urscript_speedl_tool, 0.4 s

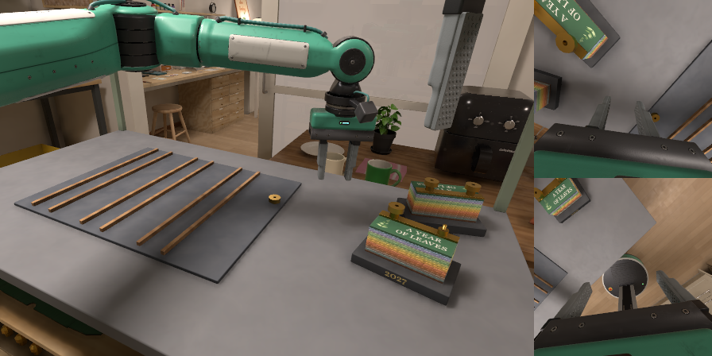R 158 53 179, 0 100 0, 51 0 -86, 110. L 141 259 575, 1 100 0, -100 1 2, 41. Base. Camera 387, 2 43 90, 100 -4 0

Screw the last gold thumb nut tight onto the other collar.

speedl(in_tool([0.000, 0.000, 0.000, 0.00, 0.00, 0.00]), a=5) # right
rq_move(0) # right
speedl(in_tool([-0.127, 0.152, 0.079, 0.00, 0.01, -1.28]), a=5) # left
rq_move(159) # left
set_base([0.000, 0.000, 0.000])
